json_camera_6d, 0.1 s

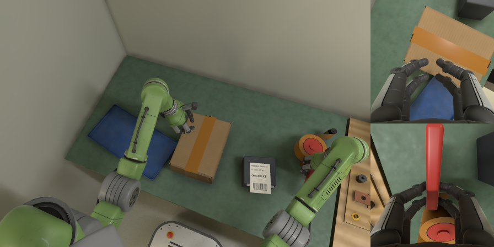R 486 182 963, 2 41 91, -92 -35 18, 15, tips 19 -14 146, 18 17 146, -18 15 146, -18 -16 146. L 9 5 970, 40 38 83, 4 90 -43, 15, tips 19 15 146, 18 -15 147, -18 -15 147, -18 15 147. Base. Camera 1901, -6 -43 -90
{"right": {"position": [0.486, 0.182, 0.963], "rotation": [-0.390, 0.841, -0.375, -0.921, -0.348, 0.176], "gripper": 0.015, "thumb": [0.019, -0.014, 0.146], "index": [0.018, 0.017, 0.146], "middle": [-0.018, 0.015, 0.146], "ring": [-0.018, -0.016, 0.146]}, "left": {"position": [0.009, 0.005, 0.970], "rotation": [0.915, -0.204, -0.347, 0.039, 0.902, -0.429], "gripper": 0.015, "thumb": [0.019, 0.015, 0.146], "index": [0.018, -0.015, 0.147], "middle": [-0.018, -0.015, 0.147], "ring": [-0.018, 0.015, 0.147]}, "base": [0.000, 0.000, 0.000]}

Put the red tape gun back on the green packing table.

{"right": {"position": [0.494, 0.197, 0.984], "rotation": [-0.364, 0.857, -0.364, -0.929, -0.306, 0.208], "gripper": 0.001, "thumb": [0.019, 0.013, 0.131], "index": [0.016, -0.021, 0.124], "middle": [-0.020, -0.021, 0.123], "ring": [-0.020, 0.020, 0.125]}, "left": {"position": [0.008, 0.005, 0.970], "rotation": [0.915, -0.204, -0.347, 0.039, 0.902, -0.429], "gripper": 0.015, "thumb": [0.019, 0.015, 0.146], "index": [0.018, -0.016, 0.147], "middle": [-0.018, -0.015, 0.147], "ring": [-0.018, 0.015, 0.147]}, "base": [0.000, 0.000, 0.000]}
